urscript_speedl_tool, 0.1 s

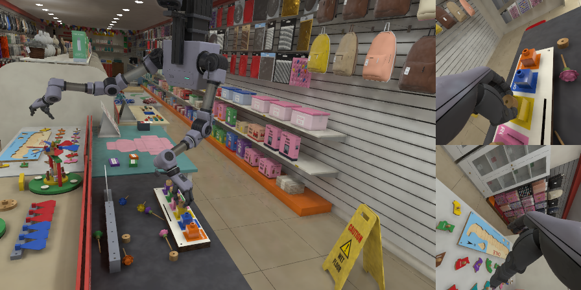R -1040 417 1743, -14 82 56, -99 -16 -2, 96, tips 15 -12 123, 26 105 124, 5 106 125, -16 106 122, -40 102 103. L -116 654 1206, 0 100 1, -90 -1 44, 25, tips 16 -27 123, 22 -66 124, 5 -68 125, -11 -40 63, -27 -38 57. Base. Camera 745, 2 28 96, 100 -8 0

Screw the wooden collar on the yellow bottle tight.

speedl(in_tool([0.000, 0.000, 0.000, 0.00, 0.00, 0.00]), a=5) # right
rq_move(0) # right
set_thumb([0.000, 0.000, 0.000]) # right
set_index([0.000, 0.000, 0.000]) # right
set_middle([0.000, 0.000, 0.000]) # right
set_ring([0.000, 0.000, 0.000]) # right
set_little([0.000, 0.000, 0.000]) # right
speedl(in_tool([-0.001, 0.006, 0.002, -0.01, 0.02, 2.16]), a=5) # left
rq_move(229) # left
set_thumb([0.000, 0.000, 0.000]) # left
set_index([0.000, 0.000, 0.000]) # left
set_middle([0.000, 0.000, 0.000]) # left
set_ring([0.000, 0.000, 0.000]) # left
set_little([0.000, 0.000, -0.012]) # left
set_base([0.000, 0.000, 0.00])
